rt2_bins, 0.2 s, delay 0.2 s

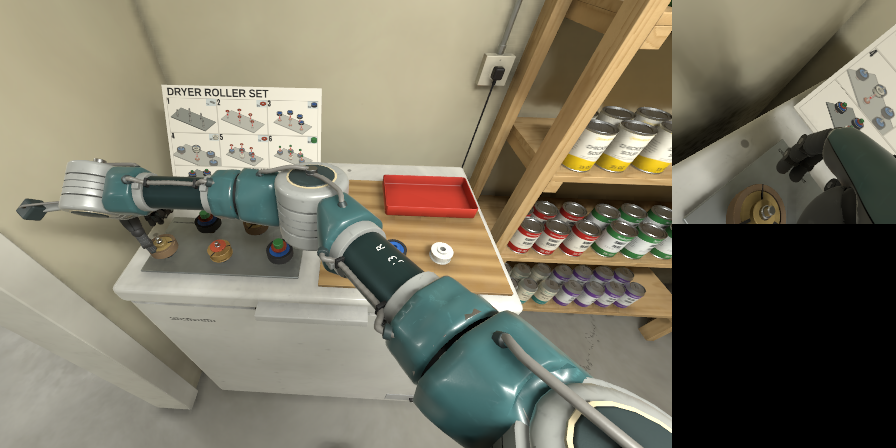R 677 133 90, -1 0 -100, 99 -15 -1, 67, tips 15 5 125, 24 87 125, 7 87 125, -10 40 66, -21 39 59. Base. Head -26 46. Camera 127 -35 552, 62 -31 -72, -45 -90 0

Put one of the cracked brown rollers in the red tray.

0 129 128 123 128 128 128 113 128 131 128 128 126 128 128 126 128 128 128 128 128 128 128 128 128 128 128 128
